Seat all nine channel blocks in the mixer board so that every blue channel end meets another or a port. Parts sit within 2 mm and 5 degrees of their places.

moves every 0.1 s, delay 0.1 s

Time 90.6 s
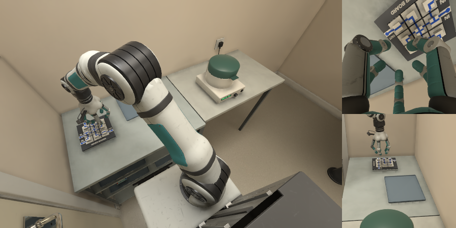C553 R410658371498600504448495586061t500461647i536488646m522531646r478531646l464488647e485546316

R540489532497500498500
R530491525
R520493517499500499500
R510496508
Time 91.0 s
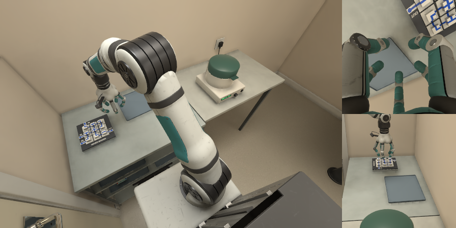C553 R424654383499600501448499586064t500460647i538488646m523532646r477532646l462488647e490545320

hold
hold
hold
hold
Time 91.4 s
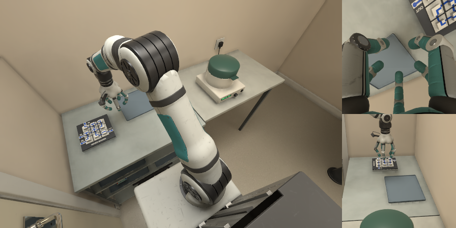C553 R426654385500600500448500586064t500460647i538488646m523532646r477532646l462488647e490545320

hold
hold
hold
hold
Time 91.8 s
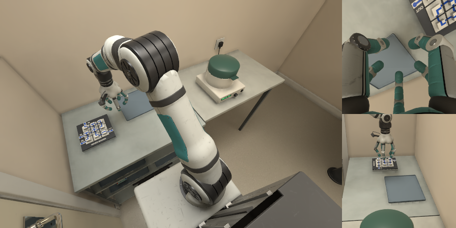C553 R426654385500600500448500586064t500460647i538488646m523532646r477532646l462488647e490545320

hold
hold
hold
hold
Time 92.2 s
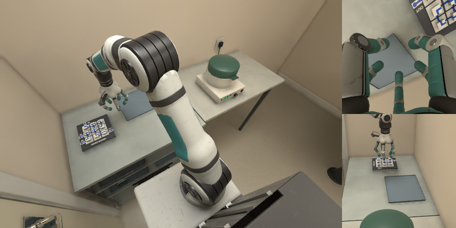C553 R426654385500600500448500586064t500460647i538488646m523532646r477532646l462488647e490545320

done
